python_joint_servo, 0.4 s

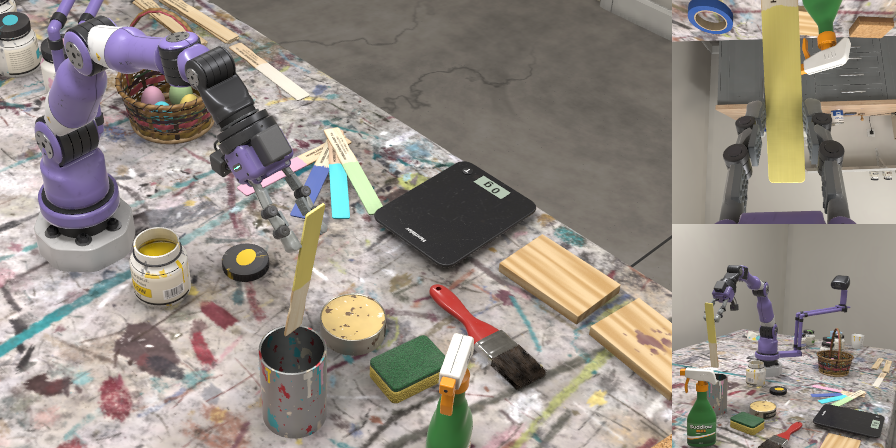R joints 42 24 54 0 57 0, 371 -339 338, 52 -48 -71, 67 74 0, 28. Camera 461 -1284 1173, -4 75 -66, 100 6 0
arm.servo_j([0.739, 0.422, 0.934, 0.007, 1.001, -0.008])
arm.gripper.move(0.028)

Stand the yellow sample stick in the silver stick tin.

arm.servo_j([0.740, 0.375, 1.312, 0.004, 0.672, -0.005])
arm.gripper.move(0.001)
